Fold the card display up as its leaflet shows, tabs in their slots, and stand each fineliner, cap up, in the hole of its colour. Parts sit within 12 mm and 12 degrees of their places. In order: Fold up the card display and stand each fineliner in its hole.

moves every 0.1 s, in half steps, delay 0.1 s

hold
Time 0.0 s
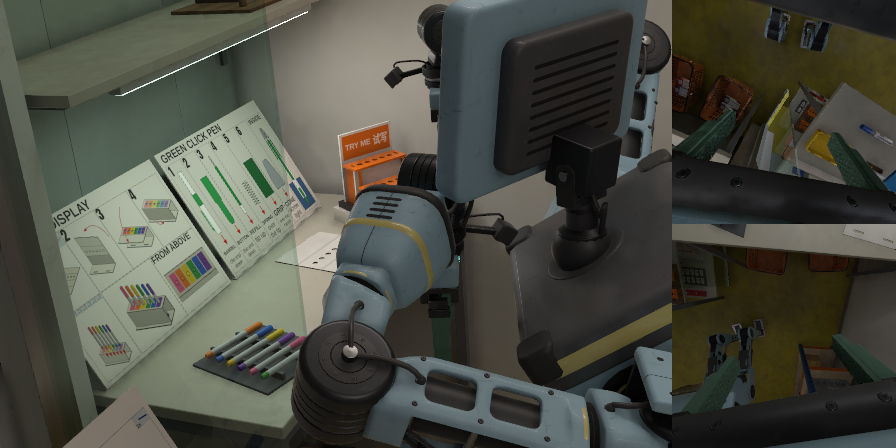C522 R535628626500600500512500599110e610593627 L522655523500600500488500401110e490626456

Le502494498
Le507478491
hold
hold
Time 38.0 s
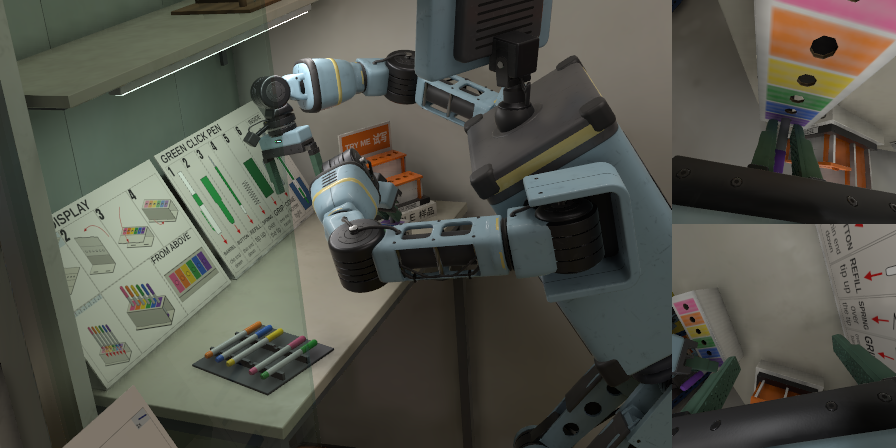C522 R465673735520597487419524554110e527625767 L514688720540571558417501556017e496660611

hold
L488492481
L475484463498500502500
L463482446493500507500
L453486433483500512500
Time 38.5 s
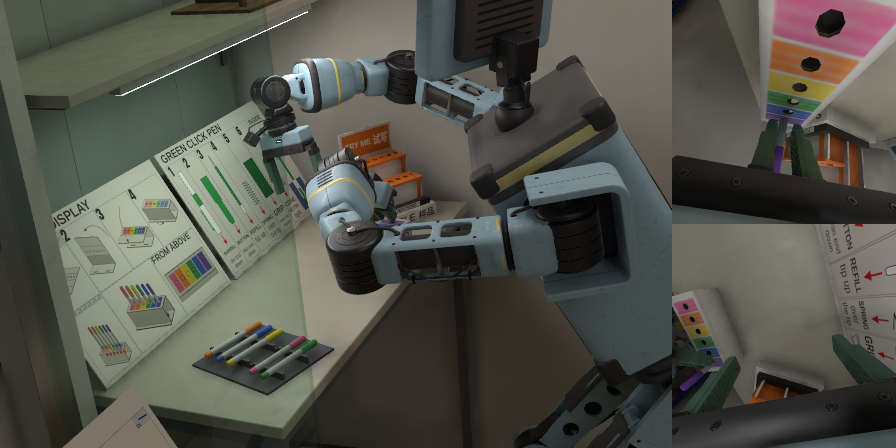C522 R465673735520597487419524554110e527625767 L510686715539572558417501555017e495660608

L437492415471502524500
L423498399458502534500
L408504381452502538500
L399506368451502540500
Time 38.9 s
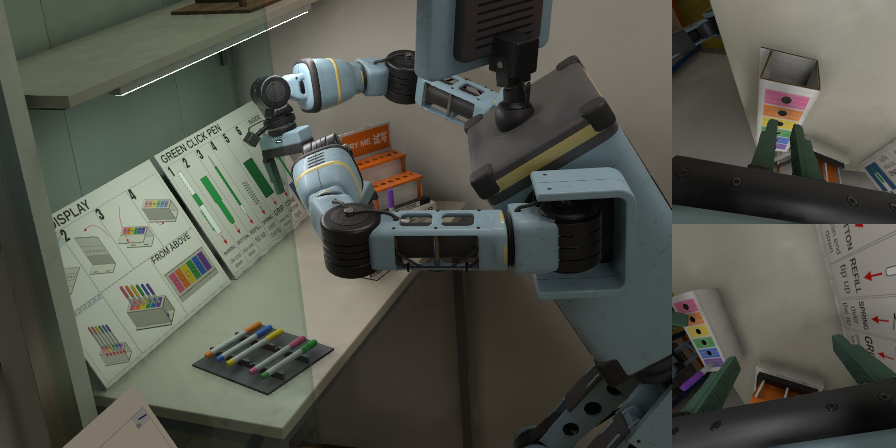C522 R465673735520597487419524554110e527625767 L495685695523590538417498556017e493648599

L396510360449504541500
L396512360446504539500
L396514360446502539500
L394516360446502539500
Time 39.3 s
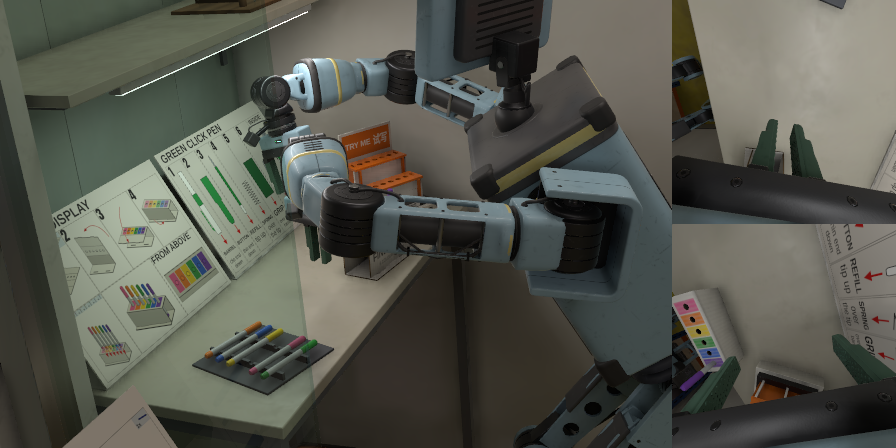C522 R465673735520597487419524554110e527625767 L473687665496600501420496559017e493636590

L394518362446502537500
L398520366446502537500
L410522380448502537500
L425524401452502534500e500496504
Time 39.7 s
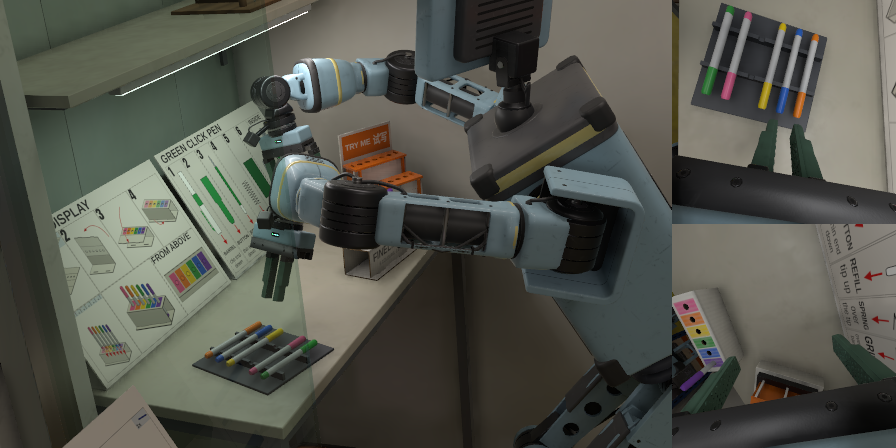C522 R465673735520597487419524554110e527625767 L451691636469588464422498562017e495631584

L447520432463502525500
L469514460478502515500
L486508482489500507500
L495504495
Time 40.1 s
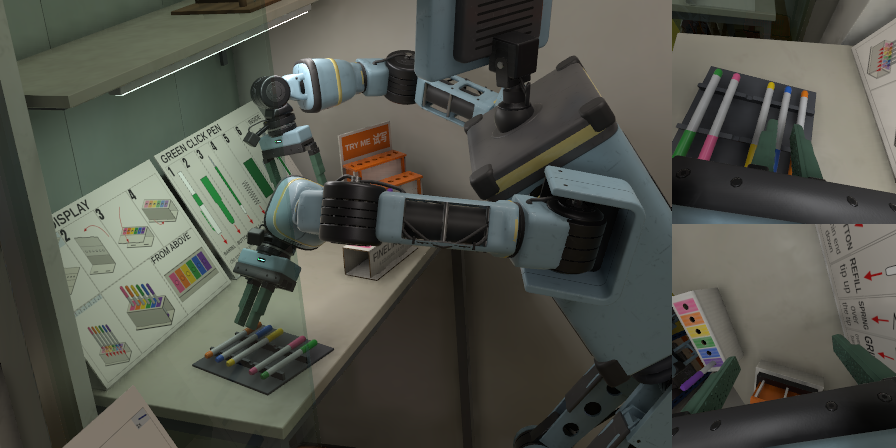C522 R465673735520597487419524554110e527625767 L441695622456572446422500563017e495631584

hold
hold
L500514500500502500500
L500528498500504500500
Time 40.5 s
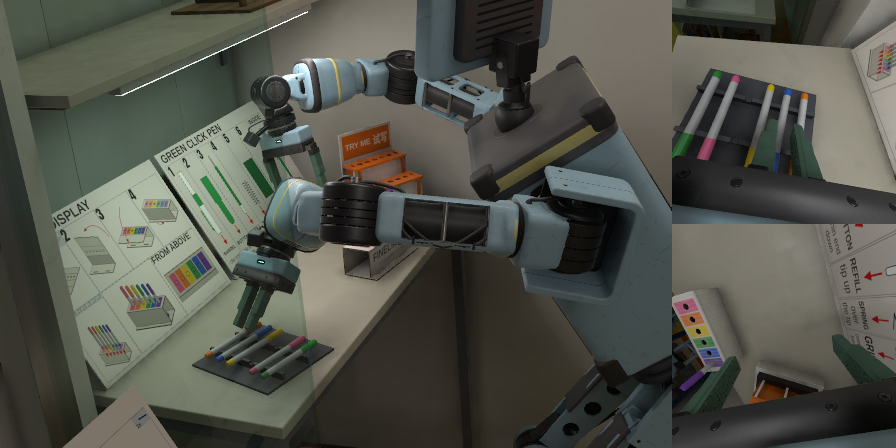C522 R465673735520597487419524554110e527625767 L440696622455571445422500563017e494632585

L502532498
L502530500500502500500
L500522502
L500514502
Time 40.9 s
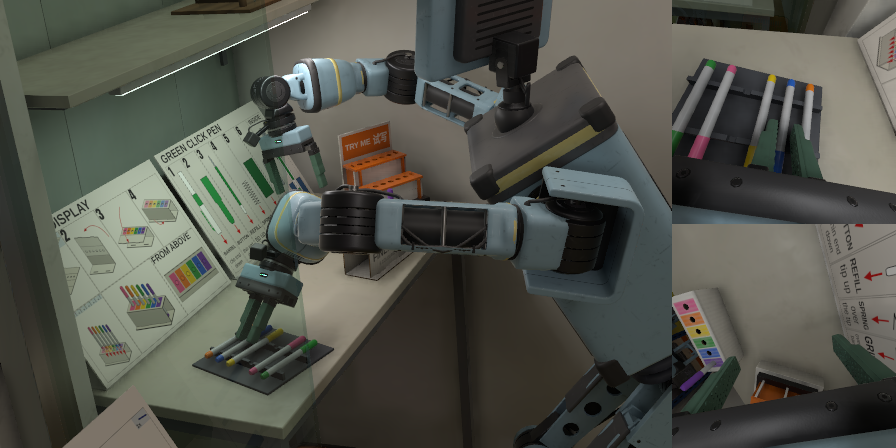C522 R465673735520597487419524554110e527625767 L441702622454571446424500565017e494635584

L500506500
hold
L500500500500500500492
L500500500
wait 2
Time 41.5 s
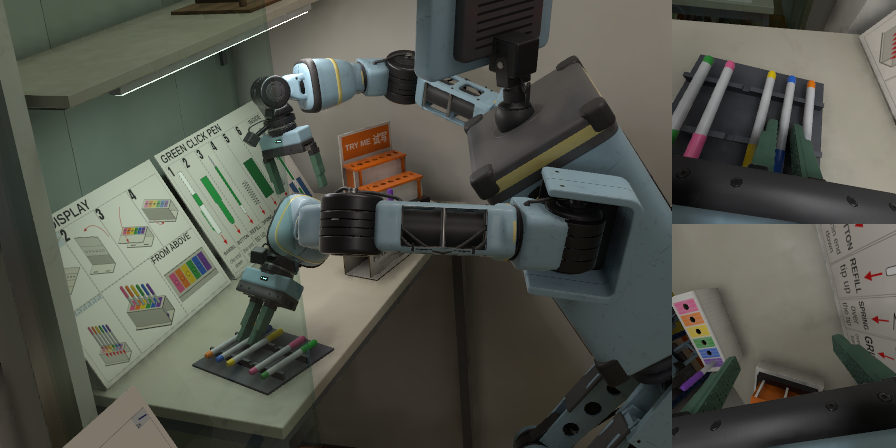C522 R465673735520597487419524554110e527625767 L441703622454571446424500565017e494636585

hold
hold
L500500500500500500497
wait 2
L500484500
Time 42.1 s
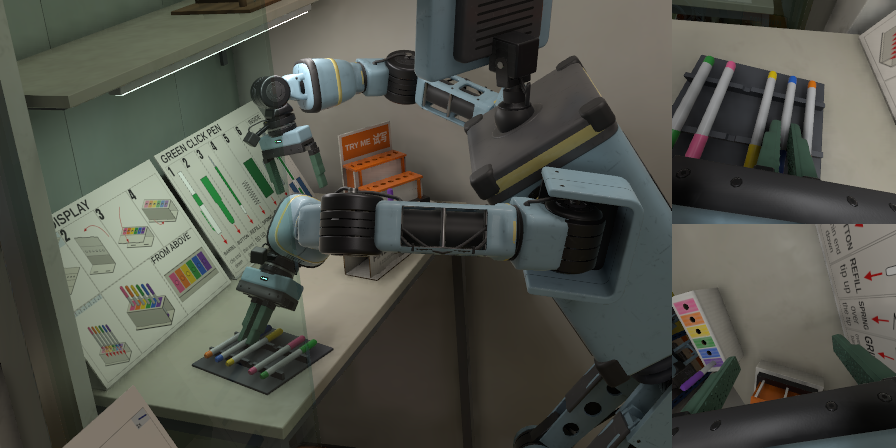C522 R465673735520597487419524554110e527625767 L441703622454571446424500565010e494636585

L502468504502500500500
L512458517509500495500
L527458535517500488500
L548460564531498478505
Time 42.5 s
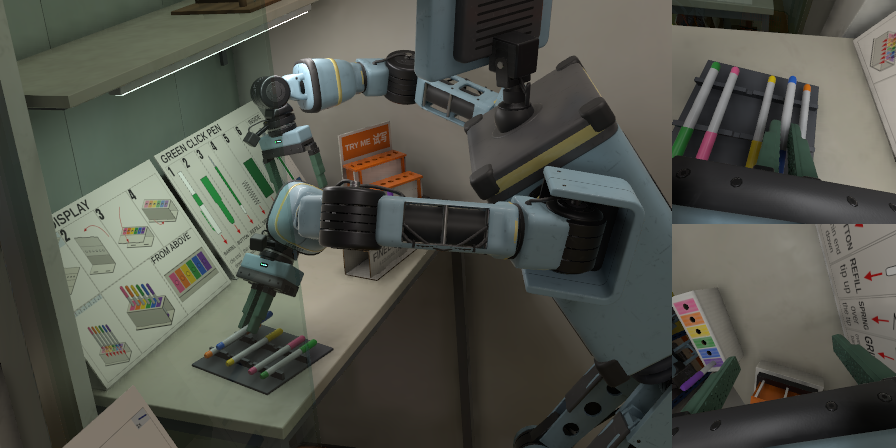C522 R465673735520597487419524554110e527625767 L443696625456574449424499565011e494633584

L568460592545498470500
L587458616550498465500e503488508
L599458631552498463500
L602456640552496461500
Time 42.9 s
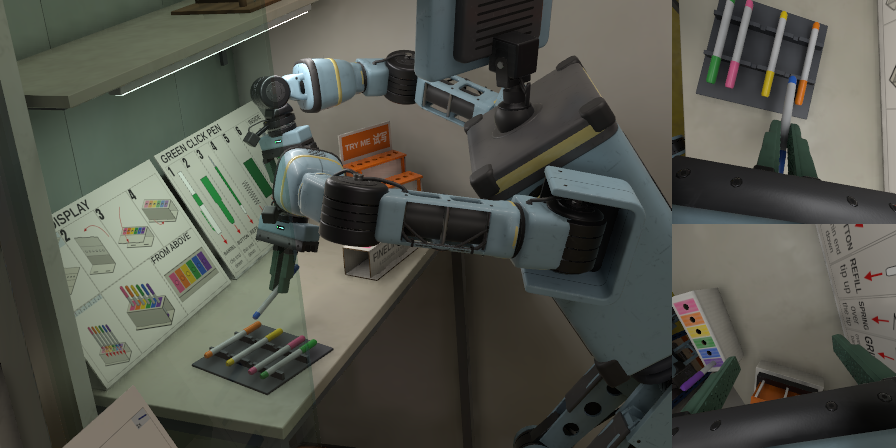C522 R465673735520597487419524554110e527625767 L459688646476594477422495563010e495630584

L605458642551496459500
L605460642551498459500
L605460642551498459500
L607460642551496459500
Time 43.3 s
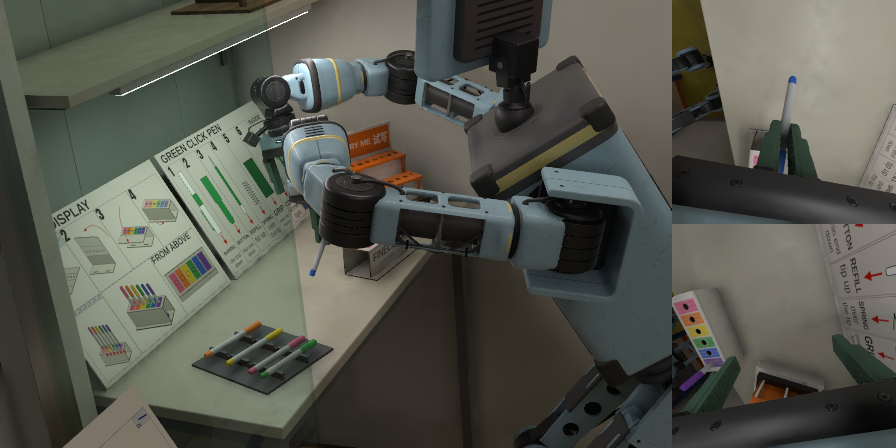C522 R465673735520597487419524554110e527625767 L481678677505599514419496559010e494633592

L606464640551496457500
L597472631549496458500
L583482615545498460500
L559494583535498471500
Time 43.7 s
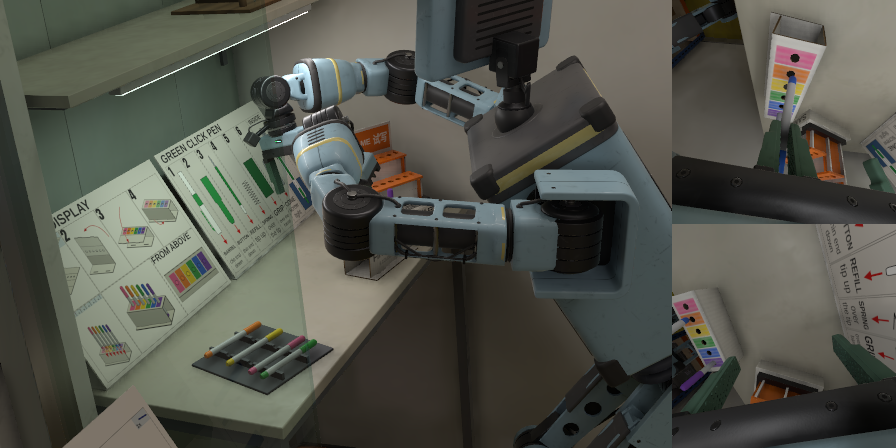C522 R465673735520597487419524554110e527625767 L503671705532582547417500556010e494642603

L537502552522498483500
L519504526
hold
L500502502500500498500
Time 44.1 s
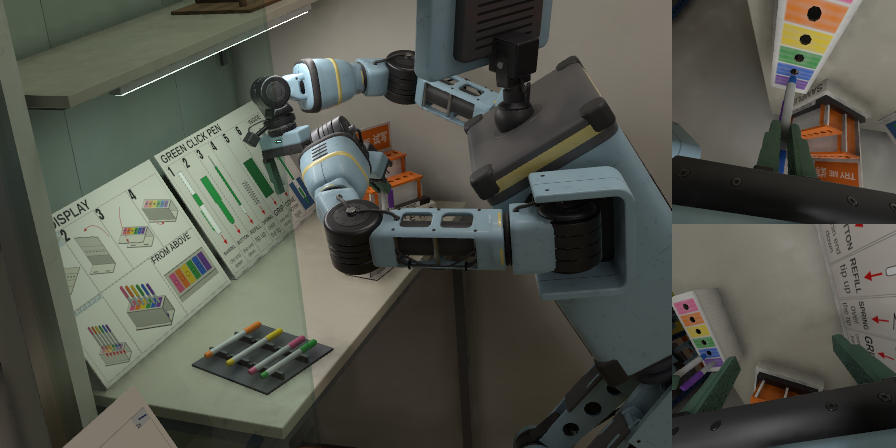C522 R465673735520597487419524554110e527625767 L510671715540571558417501556010e494651608

L500500500
hold
L500502500
L498506500
L498512500
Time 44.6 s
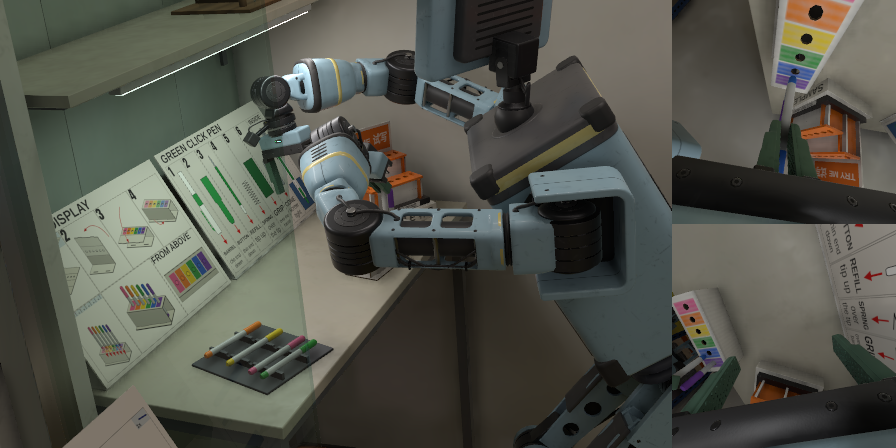C522 R465673735520597487419524554110e527625767 L510671715541570558417502556010e494651608

L498512500
L500512500500500502500
L500512500
L500512500
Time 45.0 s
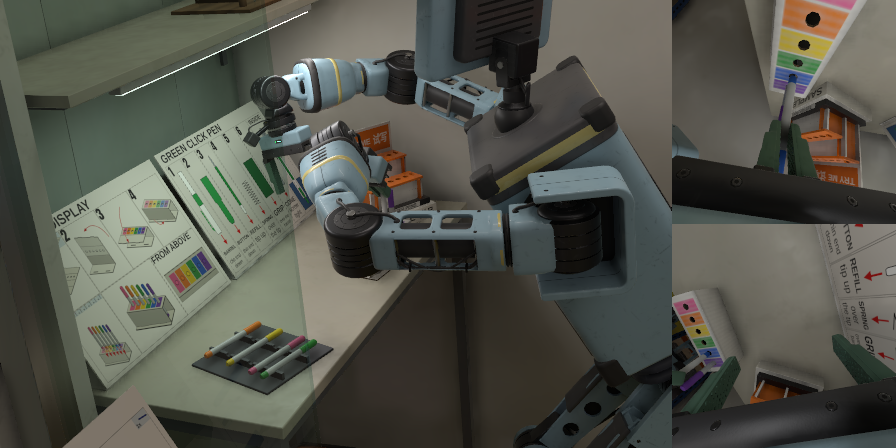C522 R465673735520597487419524554110e527625767 L510673715540571558417502556010e494652608

L500508500
L500504500
hold
hold
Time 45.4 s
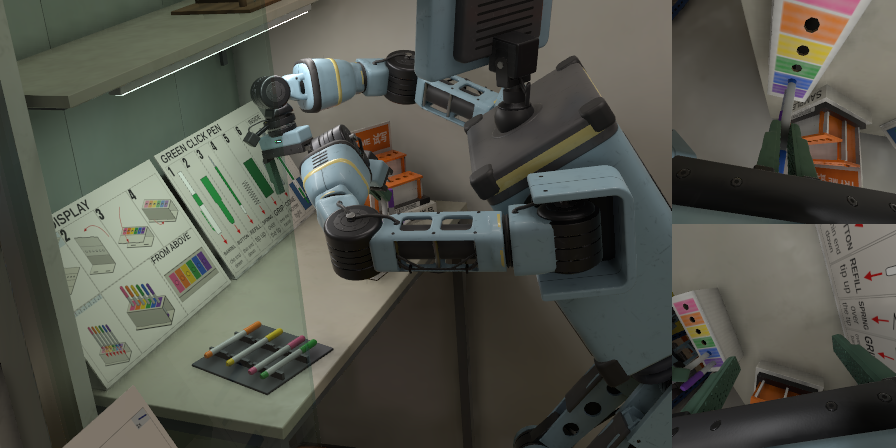C522 R465673735520597487419524554110e527625767 L510675715540571558417501556010e494653608

L500520500
L500542500
L500552500
L498550500
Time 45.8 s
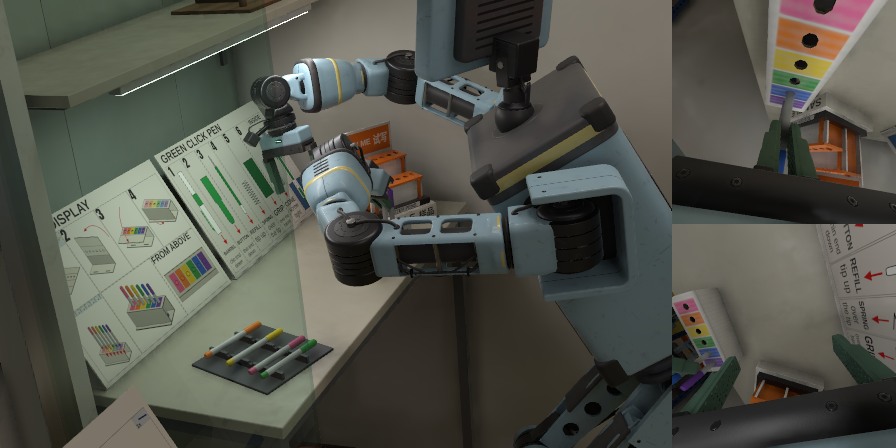C522 R465673735520597487419524554110e527625767 L510681715540571558417501556010e494656607

L500540500
L500524500500500500510
L500512500500500500507
hold
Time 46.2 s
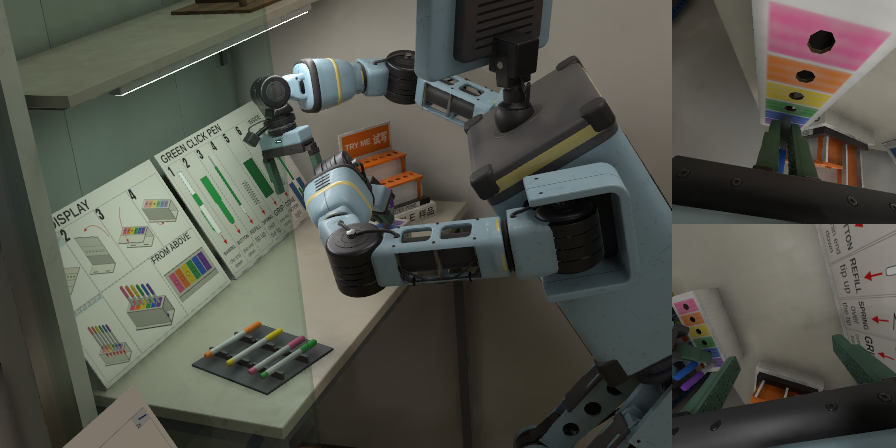C522 R465673735520597487419524554110e527625767 L510688715540571558417501556018e495660607

hold
L500500500
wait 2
L488492481
L477484463498500500500
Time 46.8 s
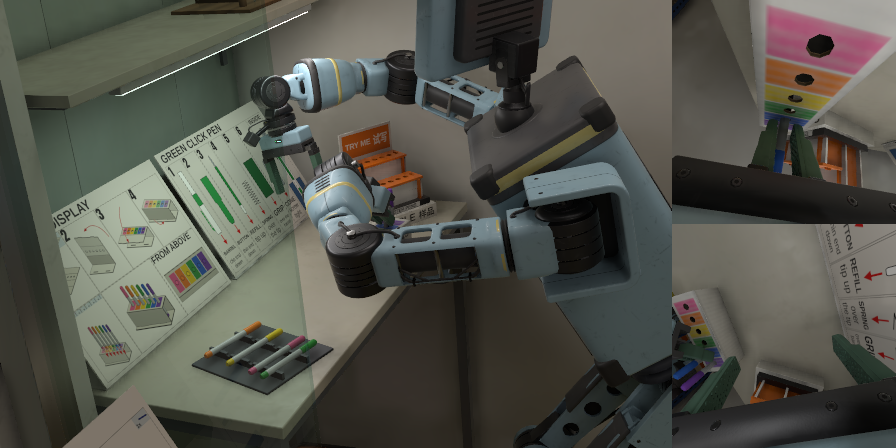C522 R465673735520597487419524554110e527625767 L510688715540571558417501556017e495661607

L469482443493500505500
L465486430485500512500
L456492407471500524500
L449498385458502536500
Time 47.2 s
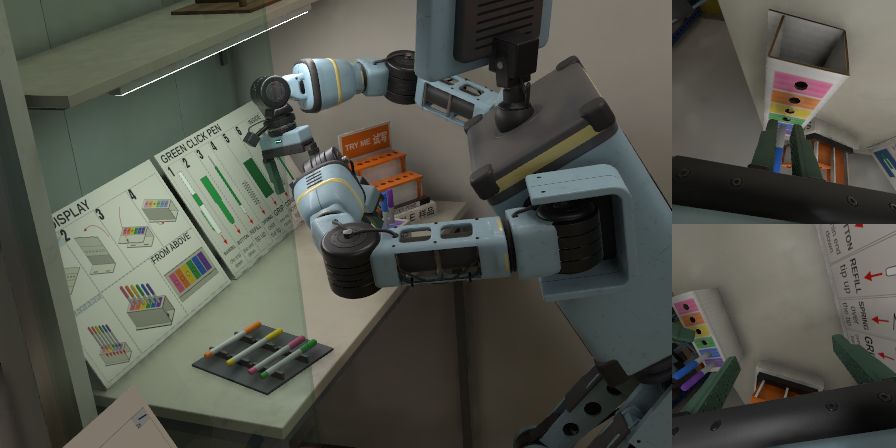C522 R465673735520597487419524554110e527625767 L502685701535578552417501555017e493656598

L443502364452504538500
L436508347450504538500
L434510341448502539500
L432512341447502541500
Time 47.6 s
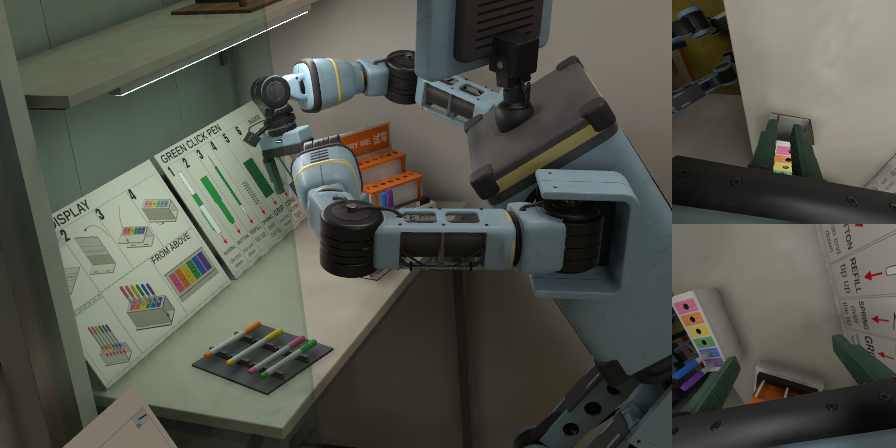C522 R465673735520597487419524554110e527625767 L489686671510597520418497558017e493641584

L434514341446504539500
L434516341446504537500e519458443
L434518343446502537500
L434520347446502539500
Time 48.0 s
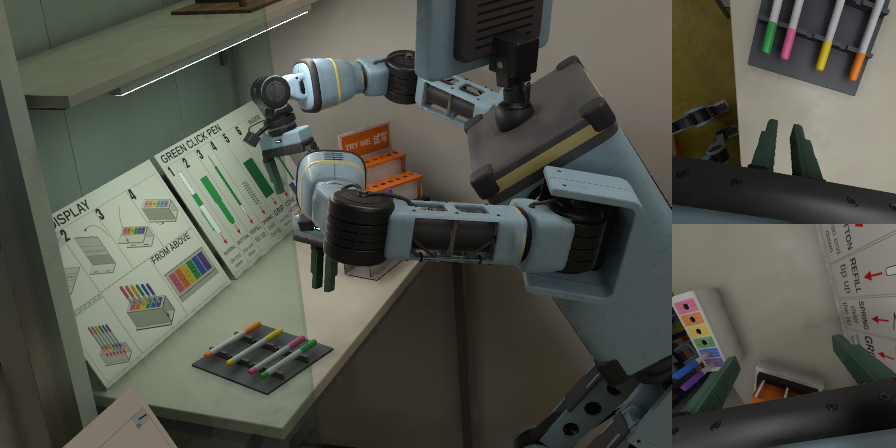C522 R465673735520597487419524554110e527625767 L475689636482597482421496561017e496631571

L443522364446502537500
L452522387450502533500
L466520424463502525500e501498496
L480516454478500515500e500500500
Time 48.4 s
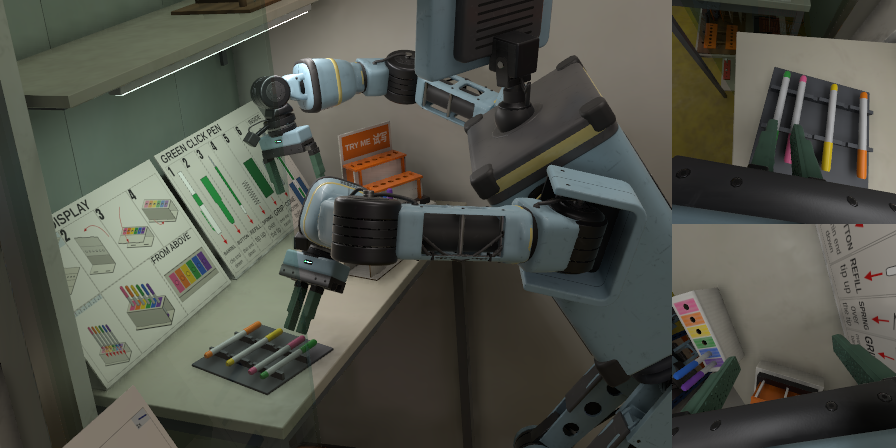C522 R465673735520597487419524554110e527625767 L463694609459576450422499563017e499629563

L491508479
hold
hold
hold
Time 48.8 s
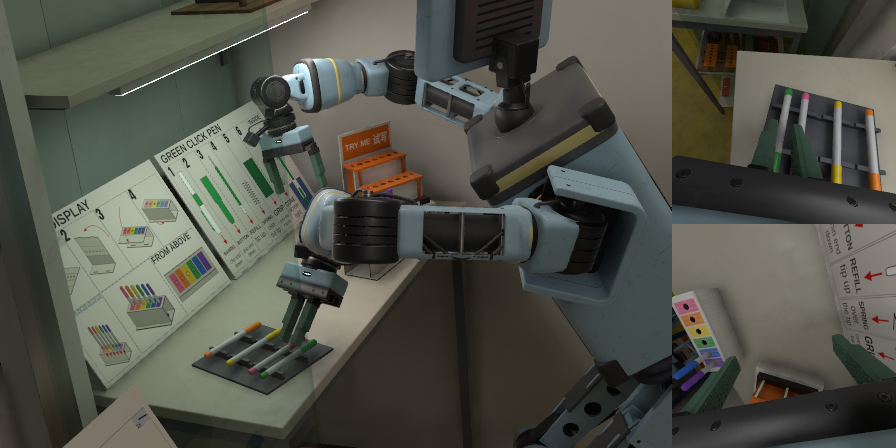C522 R465673735520597487419524554110e527625767 L461695605456571446422500563017e499629563

L500514500500502500500
L498528500500504500500
L498532498
L500528500
